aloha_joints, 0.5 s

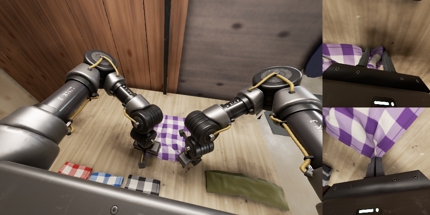R joints 87 4 -117 128 -67 -23 163, 322 -65 841, 4 7 -100, 74 -67 -2, 2. L joints 87 9 -119 130 -69 -24 20, 325 111 834, 4 -2 -100, 14 99 -1, 34. Torso joints 756. Base. Camera 125 13 1447, 63 12 -77, 18 -98 0
[1.517, 0.148, -2.085, 2.276, -1.196, -0.413, 0.356, 0.31, 1.520, 0.064, -2.042, 2.236, -1.175, -0.401, 2.846, 0.02, 0.756, 0.000, 0.000, 0.000]

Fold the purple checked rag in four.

[1.522, 0.174, -2.104, 2.285, -1.180, -0.423, 0.334, 0.47, 1.519, 0.064, -2.041, 2.229, -1.175, -0.392, 2.840, 0.29, 0.756, 0.000, 0.000, 0.000]
